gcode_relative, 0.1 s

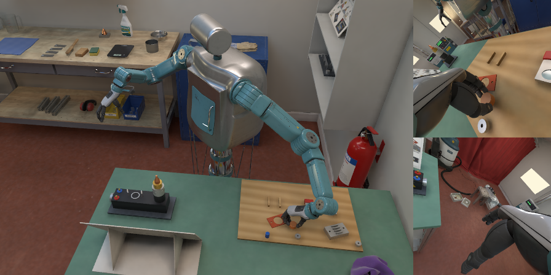R 472 -315 249, 0 0 -100, 100 0 0, 96, tips 15 -12 123, 21 106 124, 4 106 125. L 57 610 45, -1 0 -100, -44 90 1, 24, tips 15 -28 124, 24 -67 126, 6 -67 125. Base. Camera 866 1157 1283, -43 -64 -64, -83 56 -1

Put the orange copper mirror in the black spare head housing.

T2 G91 G1 X18.4 Y-13.2 Z5.8 A0.1 B0.1 C1.7 S9.9
